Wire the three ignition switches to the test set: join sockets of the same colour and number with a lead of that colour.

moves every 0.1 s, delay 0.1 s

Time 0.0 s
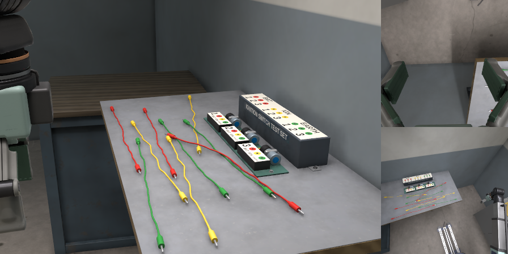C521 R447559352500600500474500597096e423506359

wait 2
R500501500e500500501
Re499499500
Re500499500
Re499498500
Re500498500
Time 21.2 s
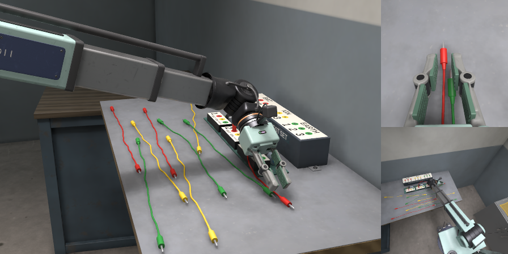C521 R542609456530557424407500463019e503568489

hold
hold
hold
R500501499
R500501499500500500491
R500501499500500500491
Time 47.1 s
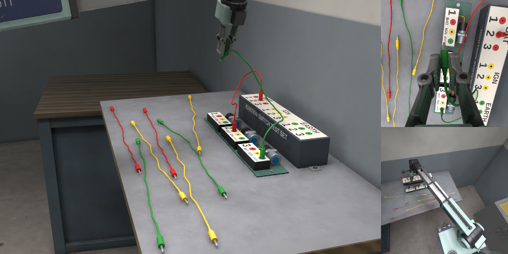C521 R521553550489596525592500539011e506503521

R565473462471505489500
R568484460471505489500
R570494459471505490500
R570504458472504490500
R566518457473504491500
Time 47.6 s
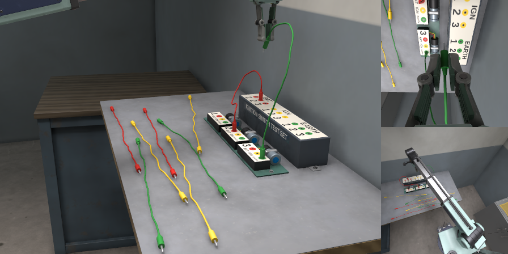C521 R547543535505599487595500532011e522491528

R560532457474504492500
R545551462475504493500
R529567468477503494500
R515577472481502495500
R506579472486501496500
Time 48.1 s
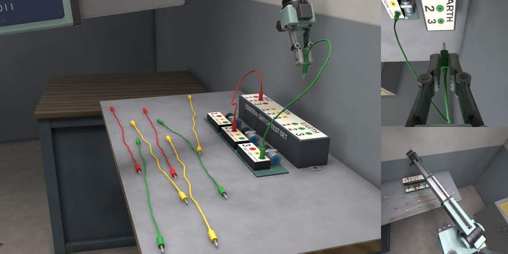C521 R567559520513588454596500527011e538507532

R502569470491501497500
R500556468
R500541474
R500529481
R500518490
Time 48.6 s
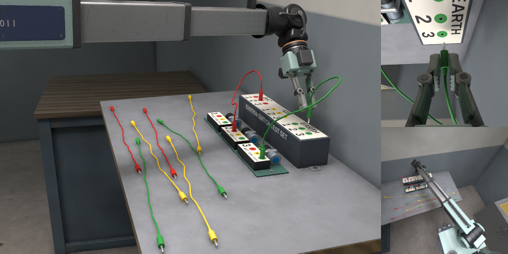C521 R568583508515582445597500525011e538533528

hold
hold
hold
hold
R500502499
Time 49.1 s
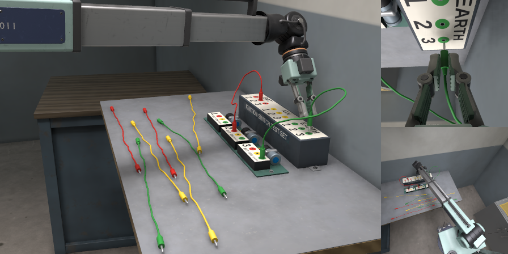C521 R568586507515582445597500526011e538537525

R500504499
R500505499
R500505499
R500506500
R500507500
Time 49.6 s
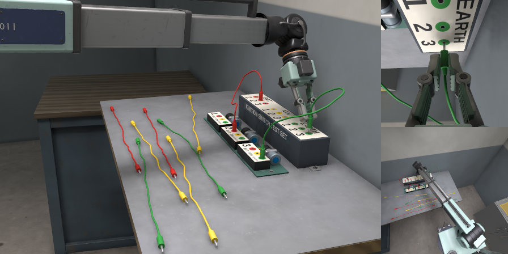C521 R568588506515582445597500526011e538539525

hold
hold
hold
R500509500
R500515500
R500520500
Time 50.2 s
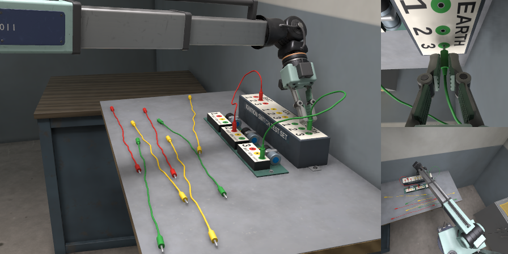C521 R568589506515582445597499526011e538540525

R500519500
R500518500
R500514500
R500509500
R500503500
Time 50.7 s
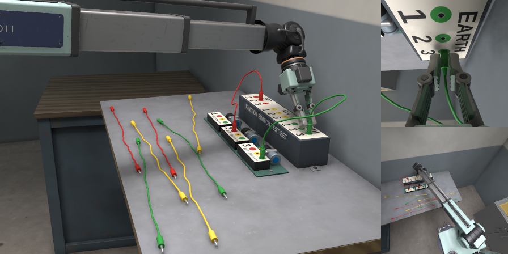C521 R568592506516581443597499526011e538543526

R500500500
R500498500
hold
hold
hold
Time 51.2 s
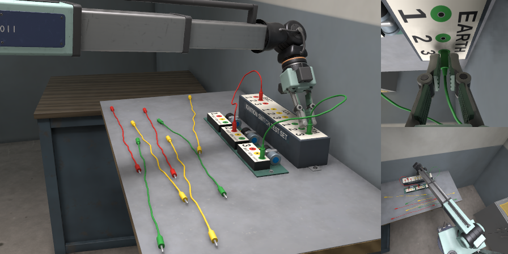C521 R568592506515582445597499526011e538542525

hold
R500499500500500500510
R500499500500500500508
hold
R500498500
R500491501
R500480500
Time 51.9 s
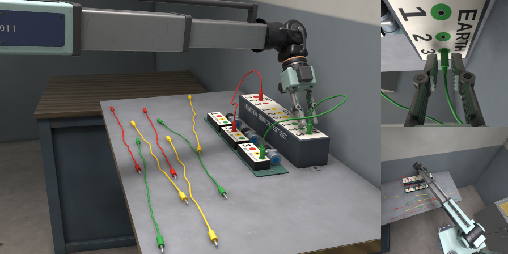C521 R568591506515582445597500526019e538542525

R500464500
R500454500
R500451500
R500453500
R500463500
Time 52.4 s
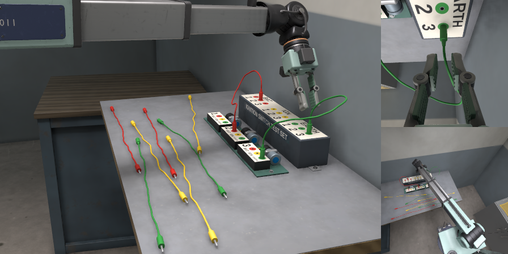C521 R568578506515582445597499526019e538530525

R500472500
R500484500
hold
hold
hold
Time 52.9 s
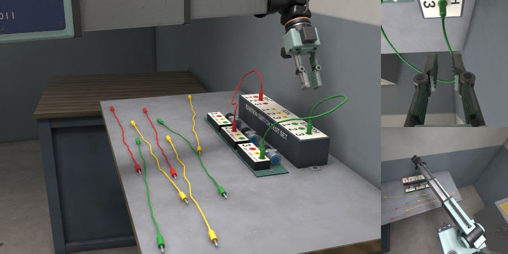C521 R568567506515582445597500526019e538520525

hold
R497488499
R493476497501497501500
R483465491506487503500
R473463485512475505500
R463470478516465508500
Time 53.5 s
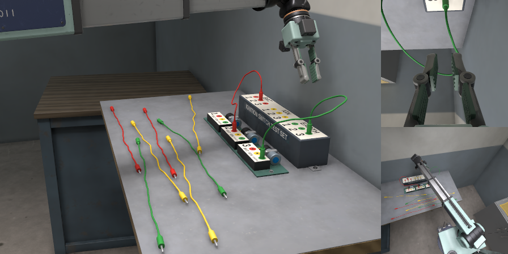C521 R566561506516583447596500529019e536515523

R458480474518460510500
R457490472517457513500
R459495473516456515500
R461500474514455517500
R463503476512455519500
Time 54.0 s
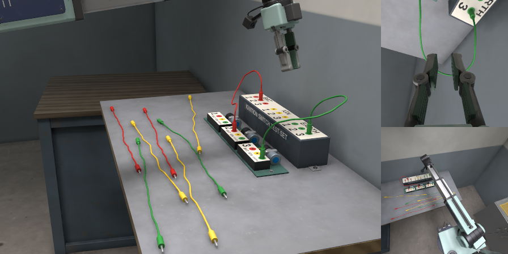C521 R550553496522595478568501574019e516502497

R465507477510455520500
R467510478507455521500
R469513479505455522500
R470515480502454523500
R471518482498454523500
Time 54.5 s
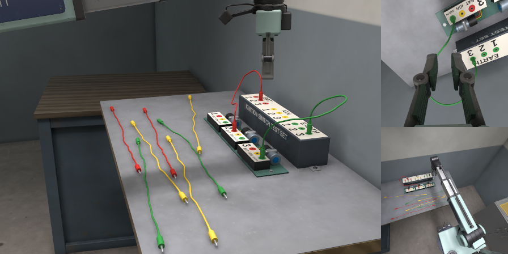C521 R536556486501600499512501599019e513502478

R472521483495454523500
R474525485492455522500
R476528486490455521500
R477530488488455519500
R478533490486455517500
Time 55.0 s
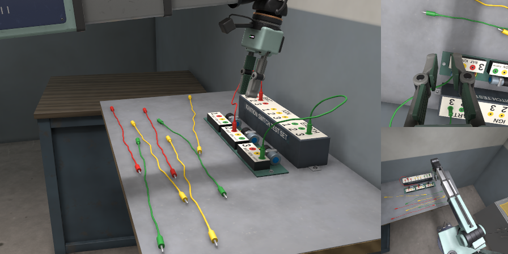C521 R526565479475596484451501587019e517512480

R479536490483455516500
R480538491481455514500
R481541491479455512500
R481543492478455509500
R480545492478456506500
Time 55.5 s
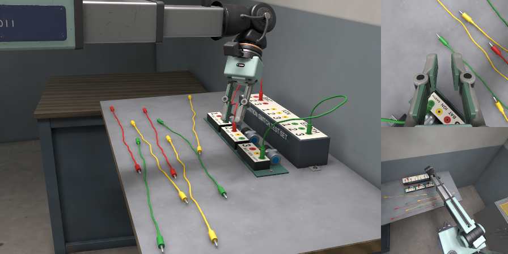C521 R517579475477582447409501541019e508531494

R481546493479458503500
R484545494481462501500
R488542495485468499500
R493536497489478499500
R496529499494487499500
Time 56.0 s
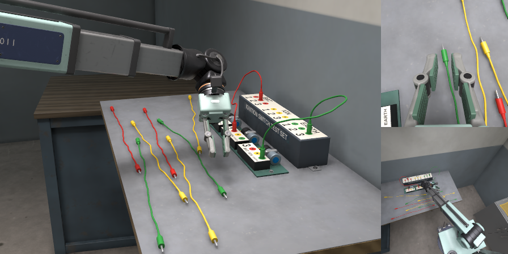C521 R510598472511562422401500486019e484556503

R499518500
R500510500
R500504500500499500500
hold
R500500500
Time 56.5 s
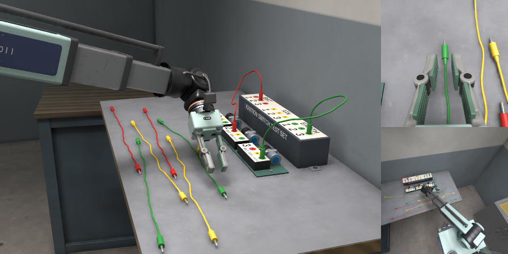C521 R509605472520557421403500475019e479565503

hold
R500502497
R502508491
R503514485
R504518481500499500500
R504519482
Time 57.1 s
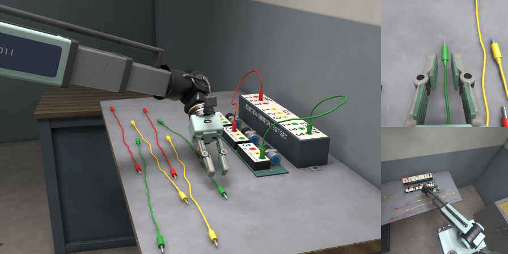C521 R510607470521557421403500475019e479566502

R503518487
R502514493
hold
R500504499
hold
